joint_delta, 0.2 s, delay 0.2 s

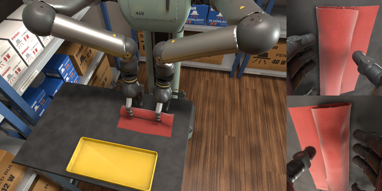R joints 101 13 -121 128 -64 -24 22, 397 -53 43, 27 4 -96, -96 4 -27, 56, tips 0 -37 145, 23 36 146, 0 36 146, -23 36 146. L joints 100 19 -121 129 -64 -26 13, 402 71 44, 28 -6 -96, 96 -4 28, 55, tips 0 37 145, 23 -36 146, 0 -36 146, -23 -36 146. Torso joints 701. Base. Camera 877 170 796, -58 -20 -79, -23 97 -8

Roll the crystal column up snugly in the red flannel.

R488434469526452386610501t500500500i500500500m500500500 L485447464533464365598501t500501500i500500501m500500501r500500500 B500500500
